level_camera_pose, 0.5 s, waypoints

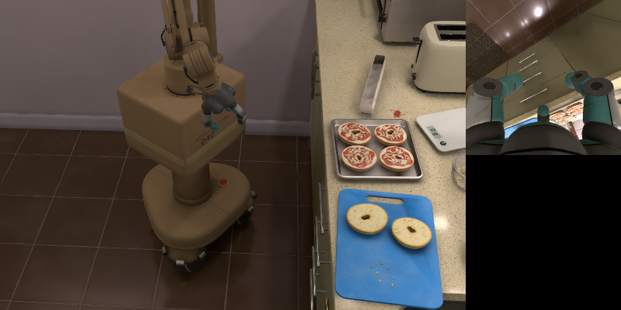R -46 1090 1353, 32 94 7, 84 -32 45, 70, tips 0 -44 119, 40 23 120, -40 23 120. Camera 2094, -2 68 74, 100 3 0
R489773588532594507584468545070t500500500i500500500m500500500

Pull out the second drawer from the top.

R504795569548588505585453524044t500512500i487492500m513492500
